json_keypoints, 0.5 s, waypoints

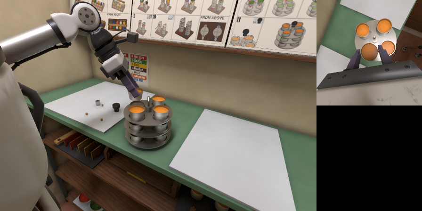R 640 162 174, 32 -43 -85, -80 -60 0, 50. Camera 274 -114 364, 78 40 -48, 48 -88 5
{"arm": {"points": [601.5, 212.8, 275.4, 667.9, 182.8, 173.8, 611.9, 140.5, 174.0]}}

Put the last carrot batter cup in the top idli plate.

{"arm": {"points": [617.6, 218.8, 257.4, 680.6, 187.0, 155.8, 633.6, 150.3, 155.7]}}
